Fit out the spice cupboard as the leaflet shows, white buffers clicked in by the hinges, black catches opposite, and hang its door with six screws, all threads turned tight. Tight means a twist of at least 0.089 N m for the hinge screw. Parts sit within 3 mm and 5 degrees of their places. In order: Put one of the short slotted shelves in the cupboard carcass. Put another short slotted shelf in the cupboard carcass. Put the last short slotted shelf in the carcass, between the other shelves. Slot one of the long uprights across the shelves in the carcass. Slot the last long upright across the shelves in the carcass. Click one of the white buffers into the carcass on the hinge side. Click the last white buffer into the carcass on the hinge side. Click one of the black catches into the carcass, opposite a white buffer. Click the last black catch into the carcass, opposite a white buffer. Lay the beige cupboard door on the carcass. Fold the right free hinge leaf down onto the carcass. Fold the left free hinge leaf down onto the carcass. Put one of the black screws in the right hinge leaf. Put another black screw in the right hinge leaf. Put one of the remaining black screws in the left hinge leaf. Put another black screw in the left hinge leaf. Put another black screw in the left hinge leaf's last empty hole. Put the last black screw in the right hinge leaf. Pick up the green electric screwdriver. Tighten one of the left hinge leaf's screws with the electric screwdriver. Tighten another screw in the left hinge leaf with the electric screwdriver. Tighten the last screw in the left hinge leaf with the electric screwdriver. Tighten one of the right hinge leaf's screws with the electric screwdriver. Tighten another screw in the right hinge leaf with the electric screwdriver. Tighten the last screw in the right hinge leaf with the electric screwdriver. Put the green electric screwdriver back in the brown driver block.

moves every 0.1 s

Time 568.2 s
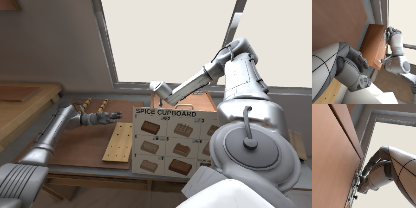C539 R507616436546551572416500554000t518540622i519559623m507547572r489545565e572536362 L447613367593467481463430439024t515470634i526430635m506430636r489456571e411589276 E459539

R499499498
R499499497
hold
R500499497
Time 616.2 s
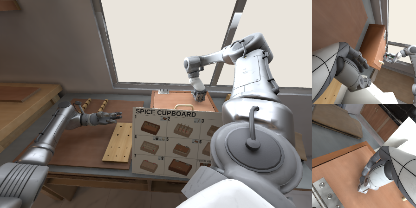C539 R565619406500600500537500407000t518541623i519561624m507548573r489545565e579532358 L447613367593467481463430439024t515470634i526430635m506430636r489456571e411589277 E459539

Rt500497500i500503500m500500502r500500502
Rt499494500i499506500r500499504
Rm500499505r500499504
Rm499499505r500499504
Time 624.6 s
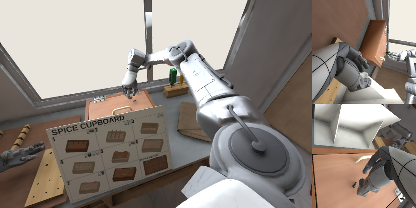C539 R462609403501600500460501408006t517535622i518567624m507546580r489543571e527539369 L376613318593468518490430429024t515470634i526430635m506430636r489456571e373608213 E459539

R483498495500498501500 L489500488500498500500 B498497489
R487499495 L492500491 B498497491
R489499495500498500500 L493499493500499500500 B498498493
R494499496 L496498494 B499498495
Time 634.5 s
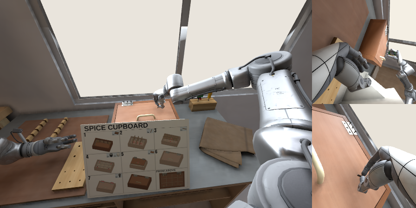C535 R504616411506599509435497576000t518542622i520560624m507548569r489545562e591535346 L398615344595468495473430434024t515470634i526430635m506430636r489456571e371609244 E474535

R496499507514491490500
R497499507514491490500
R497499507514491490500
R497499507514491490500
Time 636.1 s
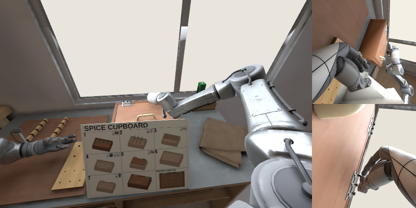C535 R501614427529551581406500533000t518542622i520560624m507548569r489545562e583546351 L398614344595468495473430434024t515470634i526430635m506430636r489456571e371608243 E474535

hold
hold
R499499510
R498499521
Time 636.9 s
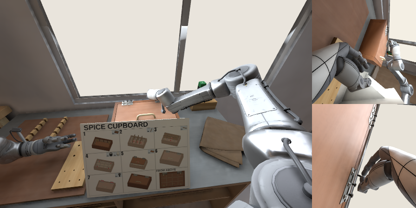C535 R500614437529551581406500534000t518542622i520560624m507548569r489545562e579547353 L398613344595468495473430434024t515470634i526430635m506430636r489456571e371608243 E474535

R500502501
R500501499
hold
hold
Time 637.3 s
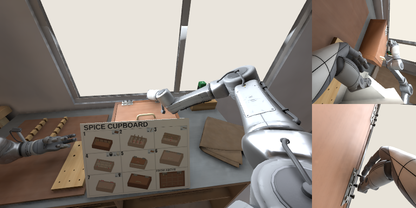C535 R499615437529551581406500533000t518542622i520560624m507548569r489545562e579548353 L398613344595468495473430434024t515470634i526430635m506430636r489456571e371608243 E474535

hold
R501500499501500500500
R501501498502500499500
R501501498502500499500
R501500498502500499500
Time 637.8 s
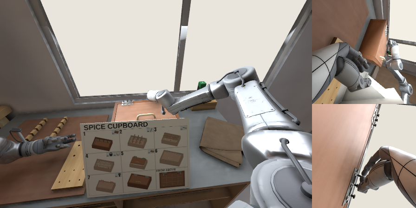C535 R500616437529549582406500533000t518542622i520560624m507548569r489545562e579549353 L398613344595468495473430434024t515470634i526430635m506430636r489456571e371608243 E474535

R501500499
R500500499
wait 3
R500499499
hold
R500500499
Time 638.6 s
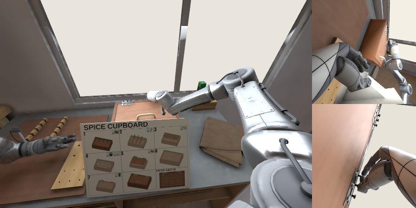C535 R500616437530548582406501534000t518542622i520560624m507548569r489545562e579549353 L398613344595468495473430434024t515470634i526430635m506430636r489456571e371608243 E474535

hold
R500500499
R500500499
hold
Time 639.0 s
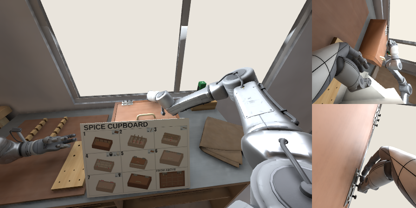C535 R500617437530548582406501534000t518542622i520560624m507548569r489545562e579550353 L398613344595468495473430434024t515470634i526430635m506430636r489456571e371608243 E474535

hold
hold
R501499498
hold
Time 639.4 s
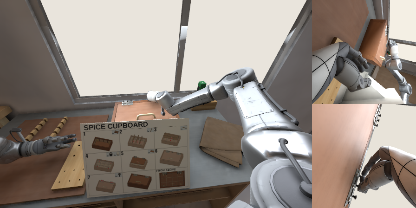C535 R500617437530548582406501534000t518542622i520560624m507548569r489545562e579550353 L398613344595468495473430434024t515470634i526430635m506430636r489456571e371608243 E474535

R501499498
R500499498
R500500497
R500500497
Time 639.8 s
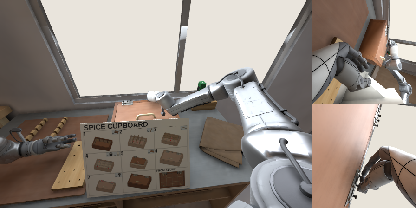C535 R500617437530548582406500534000t518542622i520560624m507548569r489545562e579550353 L398613344595468495473430434024t515470634i526430635m506430636r489456571e371608243 E474535

R500499497
R500499498
Rt500505498
R500500498t500505498
Rt500505498
Rt500505498
Rt500505498
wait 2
R500498498
R500497498
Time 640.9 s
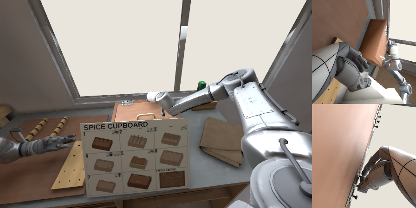C535 R500617436530548582406501534000t518542622i520560624m507548569r489545562e579550353 L398613344595468495473430434024t515470634i526430635m506430636r489456571e371608243 E474535

R500496499
R500495499e498497501
R500495498e498496501
Re498498501
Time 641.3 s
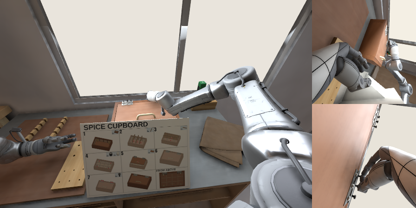C535 R499616436529548582406500533000t518543622i520559624m507548569r489545562e579549353 L398613344595468495473430434024t515470634i526430635m506430636r489456571e371608243 E474535

Rt500504498m500500501
Rt500501500m500500502
Rt500501500r500500501
Rt500502500i500496498
R501498500t500502500i500497499
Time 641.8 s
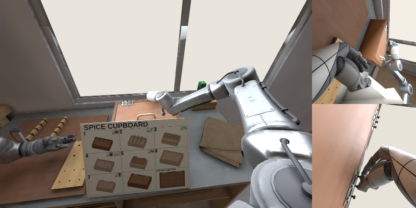C535 R499616436529548582406500533000t519545621i520558623m507548571r489545563e579548353 L398613344595468495473430434024t515470634i526430635m506430636r489456571e371608243 E474535

R501492500t498495504i499505503m500500502r500499502
R502485500t495477510i497521509r500499505
R504476499499501501500t493466511i497529509m499499508r500499506
R507470499497503502500t495471506i498529507r500499506
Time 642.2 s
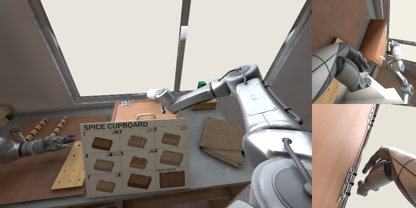C535 R500611436530549582406500534021t515525631i517577632m507547574r489544568e580545352 L398613344595468495473430434024t515470634i526430635m506430636r489456571e371608243 E474535

R514470499494506505500t497483502m500500506e507476495
R522472500491509507500
R528475500489512508500
R530477500487513508500
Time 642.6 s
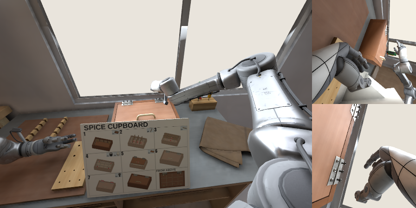C535 R508600436534561572411497545045t512509633i516594635m507547580r489543571e586535349 L398613344595468495473430434024t515470634i526430635m506430636r489456571e371608243 E474535

R530478501487513508500
R529478501488513509500
R530479501488513509500
R531479501488513508500
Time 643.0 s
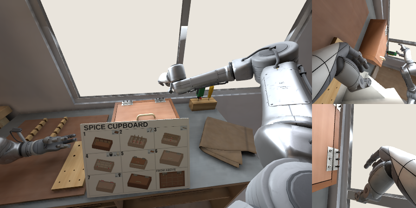C535 R521593436536577553421496561046t512509633i516594635m507547580r489543571e591527344 L398613344595468495473430434024t515470634i526430635m506430636r489456571e371608243 E474535

R532481502488513509500e506483491
R533482503489513509500e505484491
R535485504490513510500
R537487505490514510500
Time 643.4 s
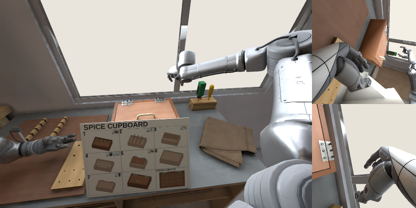C535 R534586437533588533434497575046t512508633i516594635m507547580r489543571e596520340 L398613344595468495473430434024t515470634i526430635m506430636r489456571e371608243 E474535

R538490507491514510500
R540492509493515510500
R541495509494515511500
R543496510495515511500e506501497
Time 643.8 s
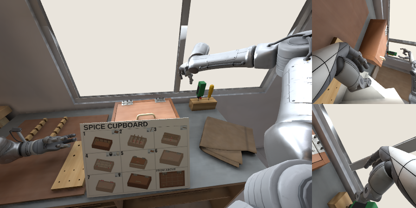C535 R550583440524596516451497587046t512508633i516594635m507547580r489543571e600520336 L398613344595468495473430434024t515470634i526430635m506430636r489456571e371608243 E474535

R543497511495515511500e503501498
R544497511495516511500e502503500
R543498510495515511500e501505501
R542498510496515510500e499505503
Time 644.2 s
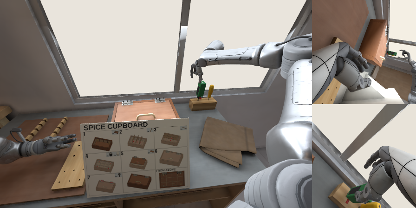C535 R568584444510599505472498596046t512508633i516594635m507547580r489543571e602521335 L398613344595468495473430434024t515470634i526430635m506430636r489456571e371608243 E474535

R536498508497513508500e497505504
R527497506497510506500
R515498502498505504500
hold
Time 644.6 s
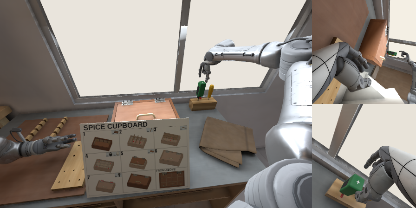C535 R579583447500600500486500599046t512508633i516594635m507547580r489543571e602522336 L398613344595468495473430434024t515470634i526430635m506430636r489456571e371608243 E474535

hold
hold
hold
hold
R499498499
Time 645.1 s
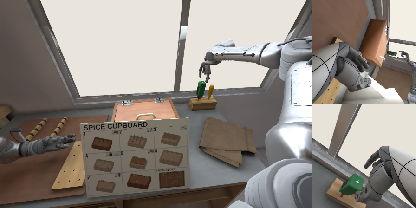C535 R579583447500600500486500599046t512508633i516594635m507547580r489543571e602522336 L398613344595468495473430434024t515470634i526430635m506430636r489456571e371608243 E474535

hold
R499498498
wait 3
Rt500498501i501503501m499500505
Rt499492502i504509502m498504524
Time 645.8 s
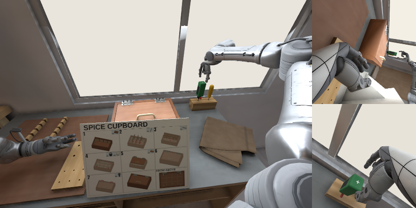C535 R579583447500600500486500599047t512508633i516595635m507547581r489543571e602522336 L398613344595468495473430434024t515470634i526430635m506430636r489456571e371608243 E474535

Rt498486501i506511502m498528546
Rt498485499i507514499m500554547
Rt498490498i505509498m501558529
Rm501539509
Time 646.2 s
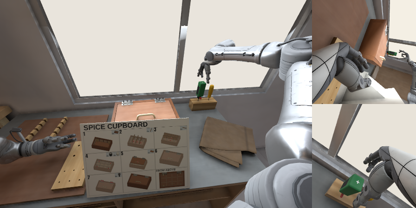C535 R579583447500600500486500599094t509492633i524610635m506595635r489543571e602522336 L398613344595468495473430434024t515470634i526430635m506430636r489456571e371608243 E474535

Rm501518500
Rt500499500i501501500
hold
R499500498t501505501i500495501m500498500
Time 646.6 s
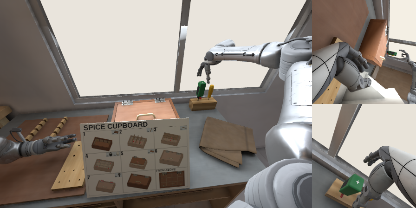C535 R579583447500600500486500599104t509490633i526613635m507613635r489543571e602522336 L398613344595468495473430434024t515470634i526430635m506430636r489456571e371608243 E474535

R500509497500499499500t501509501i500491501m500494500
R501520496500498499500t502511500i500489500m500491500
R501527497500498500500t502511500i500490500m500489500
R500529498t502510500i500490500m500489500
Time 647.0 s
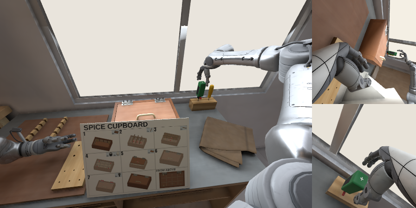C535 R579590447501600500484500599084t511502634i525600635m507604635r489543571e603525336 L398613344595468495473430434024t515470634i526430635m506430636r489456571e371608243 E474535

R499529498500499500500t502510500i500490500m500489500
R499528498t502511500i500489500m500489500
R500525498t501504500i500496500m500489500e494508506
R500522498t501504500i500495500m500495500
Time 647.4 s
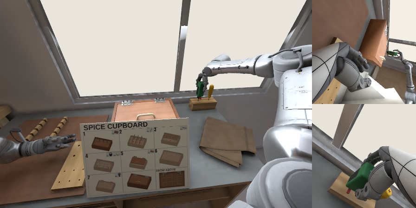C535 R579603447501600499483501598059t513514634i525588635m507589635r489543571e602529338 L398613344595468495473430434024t515470634i526430635m506430636r489456571e371608243 E474535

R499512498t500499500i500499500m501500500
R499504498t500511499i500494499m500497499r500500499
Rt502524497i499488499m500489498r500500497
Rt503533493i499483498m499484497r500500497
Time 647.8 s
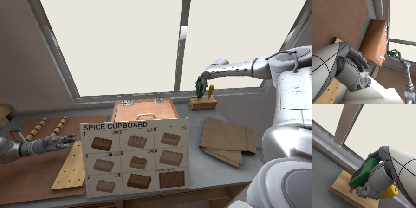C535 R579606447500600499483501599044t514523633i525582635m507584634r489543570e602530339 L398613344595468495473430434024t515470634i526430635m506430636r489456571e371608243 E474535

Rt499495501i500501501m500501501r500500501
Rt499500500i500499500m500500501
Rt500512498i500493499m500495500r500501500
Rt502526493i499486497m500488497r500500497
